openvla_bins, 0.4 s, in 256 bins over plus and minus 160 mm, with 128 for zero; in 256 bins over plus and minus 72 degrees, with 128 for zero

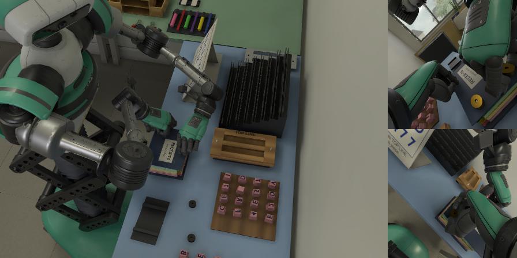R -114 9 1413, -2 61 79, 100 -6 7, 13, tips 17 26 106, 18 64 106, 6 43 69, -9 40 61, -21 39 55. L -35 75 1343, -17 81 56, 48 -42 77, 0, tips 15 -45 117, 24 -50 126, 4 -44 122, -10 -42 60, -21 -40 54. Base. Camera 1184, 0 -61 -79

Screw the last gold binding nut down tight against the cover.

128 128 130 129 75 59 34 128 128 128 127 127 130 128 128 132 128 128 132 128 128 131 128 128 128 128 128 128 1 128 128 128 128 128 128 128 128 128 128 128 128 128 128 128 128 128 128
